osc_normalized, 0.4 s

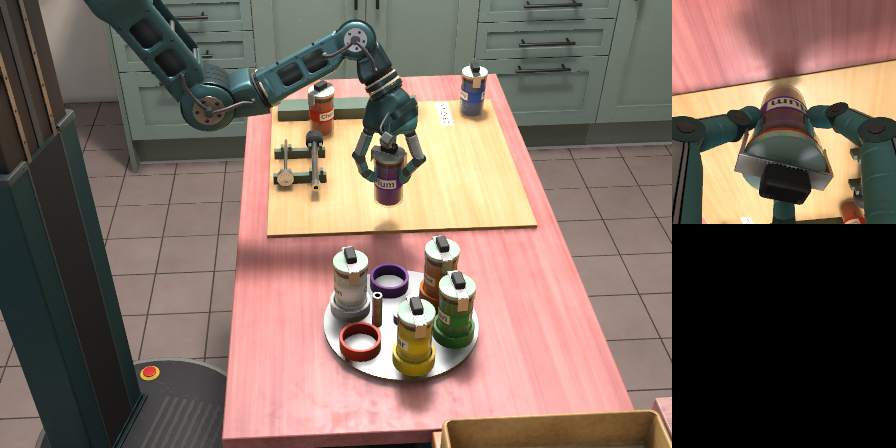R 525 129 133, 0 1 -100, -91 40 0, 45, tips 0 -31 152, 27 16 152, -27 16 152. Base. Camera 721 -1075 962, -19 77 -61, 97 23 -2

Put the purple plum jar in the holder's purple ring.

[0.081, -0.409, 0.032, 0.000, 0.002, -0.581, 0.58, 0.000, 0.000, 0.000, 0.000, 0.000, 0.000, 0.000, 0.000, 0.000, 0.000, 0.000, 0.000]
